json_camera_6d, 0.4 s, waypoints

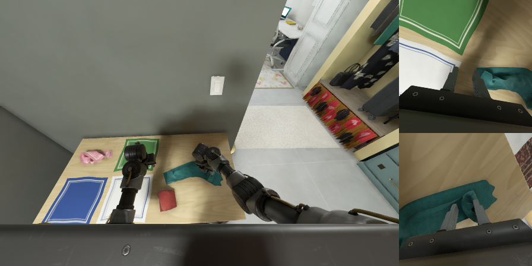R 59 248 845, 25 70 67, 83 20 -52, 36. L -291 192 775, -3 50 87, 97 -18 14, 33. Base. Head 0 52. Camera 1632, 0 -61 -79
{"right": {"position": [0.059, 0.248, 0.845], "rotation": [0.498, -0.685, 0.533, 0.831, 0.199, -0.520], "gripper": 0.036}, "left": {"position": [-0.291, 0.192, 0.775], "rotation": [-0.223, -0.847, 0.482, 0.974, -0.178, 0.137], "gripper": 0.033}, "base": [0.000, 0.000, 0.000], "head": [0.000, 0.909]}

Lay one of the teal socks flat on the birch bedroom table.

{"right": {"position": [0.082, 0.238, 0.816], "rotation": [0.498, -0.688, 0.528, 0.864, 0.341, -0.370], "gripper": 0.036}, "left": {"position": [-0.291, 0.192, 0.775], "rotation": [-0.223, -0.847, 0.482, 0.974, -0.178, 0.137], "gripper": 0.033}, "base": [0.000, 0.000, 0.000], "head": [0.000, 0.909]}
